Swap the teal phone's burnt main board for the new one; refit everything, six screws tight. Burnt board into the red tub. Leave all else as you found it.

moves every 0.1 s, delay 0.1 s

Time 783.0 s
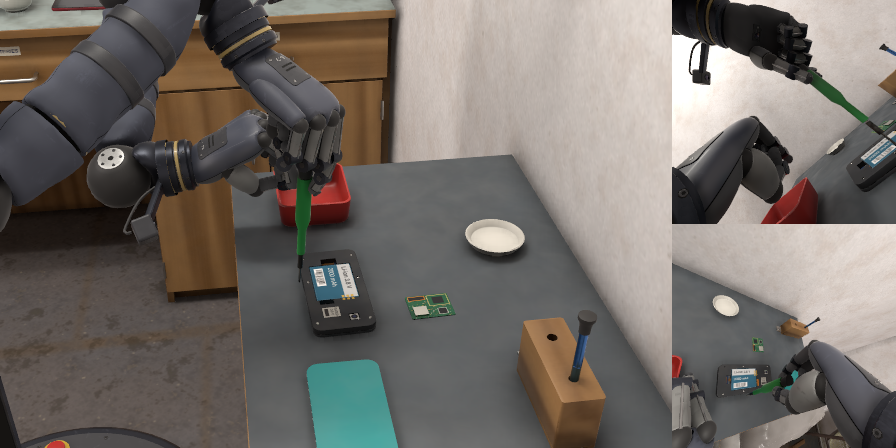C534 R495616444495599488590500456002t516535624i516559625m506545563r490543556l478542550e422597407 L496632474585549518449586507000t521456580i518452625m506457574r490460567l478461560e435597540

hold
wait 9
R499500502501500496500
R498500503502499492500t501518493
R498500502
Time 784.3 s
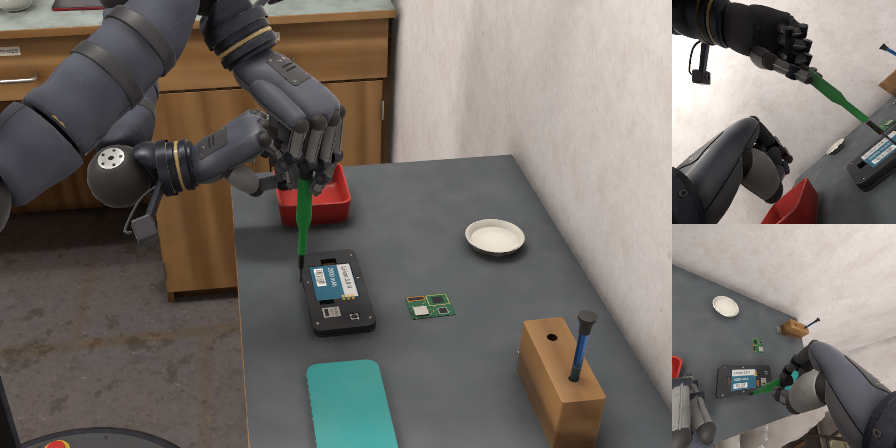C534 R495616445497599489590498456002t516535624i516559625m506545563r490543556l478542550e422597406 L496632474585549518449586507000t521456580i518452625m506457574r490460567l478461560e435597540

R499501500501500498500
R500501500
hold
hold
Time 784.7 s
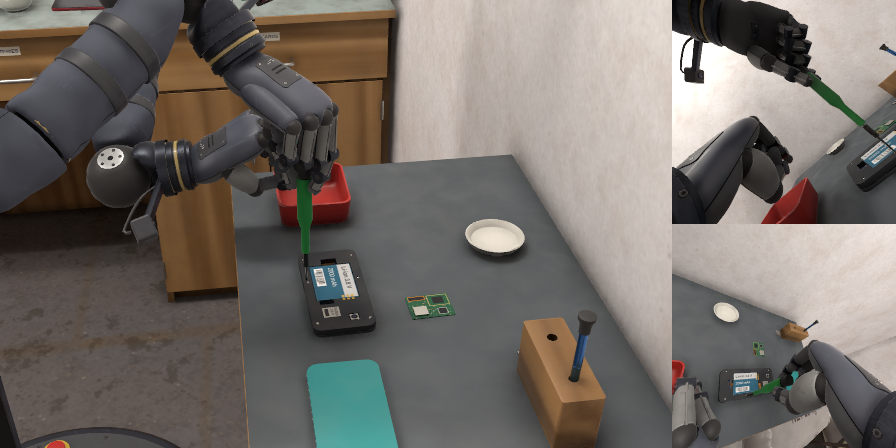C534 R495617445502600490590494456002t516535624i516559625m506545563r490543556l478542550e419598405 L496632474585549518449586507000t521456580i518452625m506457574r490460567l478461560e435597540

hold
R500500500
hold
R501501501
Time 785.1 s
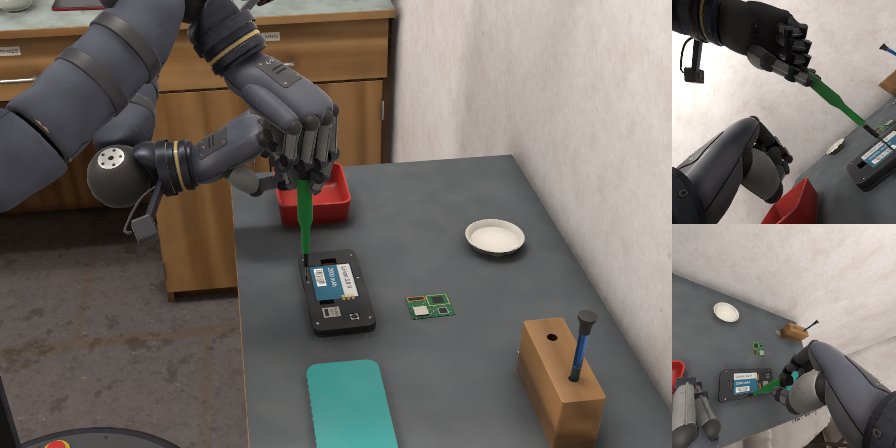C534 R495617445502600490590494456002t516535624i516559625m506545563r490543556l478542550e419598405 L496632474585549518449586507000t521456580i518452625m506457574r490460567l478461560e435597540

R501502501
R500502500
hold
hold
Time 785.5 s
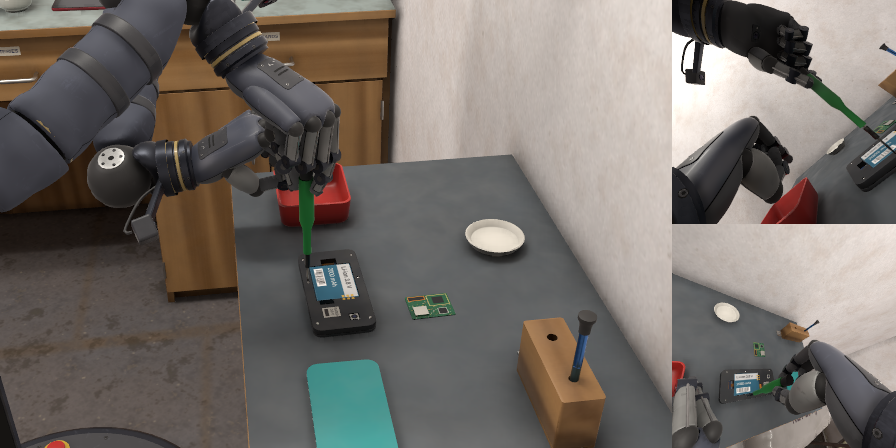C534 R495617445502600490590494456002t516535624i516559625m506545563r490543556l478542550e419598405 L496632474585549518449586507000t521456580i518452625m506457574r490460567l478461560e435597540

hold
hold
R500499500e503499498
R500497500
hold
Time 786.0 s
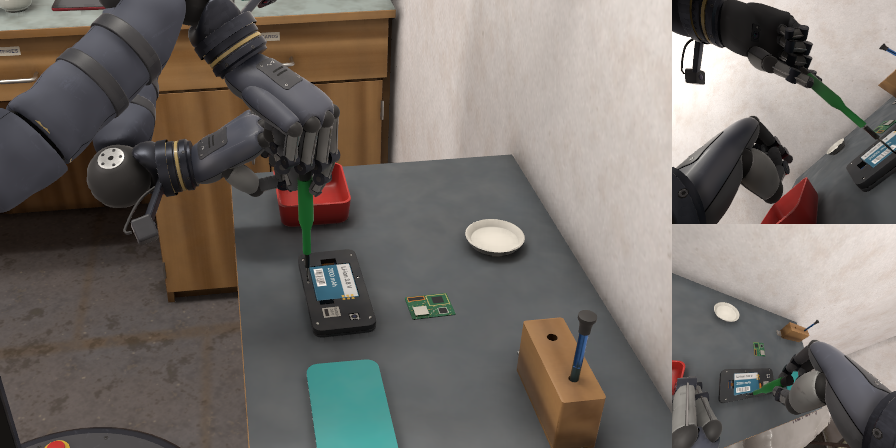C534 R495617445502600490590494456002t516535624i516559625m506545563r490543556l478542550e420598405 L496632474585549518449586507000t521456580i518452625m506457574r490460567l478461560e435597540

R500500500
R500502500
R500503500t501518494i504480492
hold
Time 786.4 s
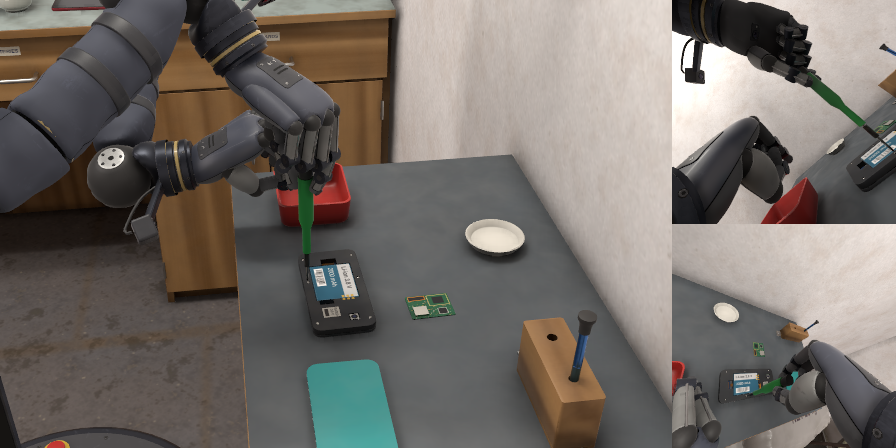C534 R495617445502600490590494456002t516535624i516559625m506545563r490543556l478542550e420597404 L496632474585549518449586507000t521456580i518452625m506457574r490460567l478461560e435597540

hold
hold
R500499500
R499496500t505518494
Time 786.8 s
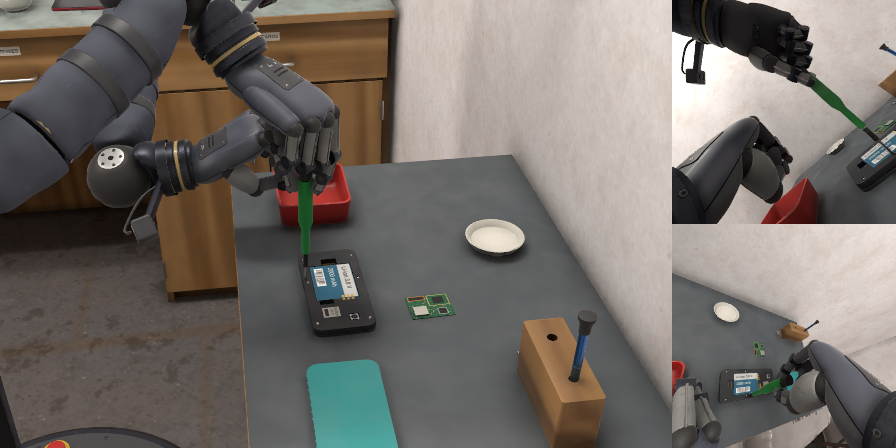C534 R495617445502600490590494456002t513535624i519559625m506545563r490543556l478542550e420597404 L496632474585549518449586507000t521456580i518452625m506457574r490460567l478461560e435597540

hold
hold
Rt506519493
hold
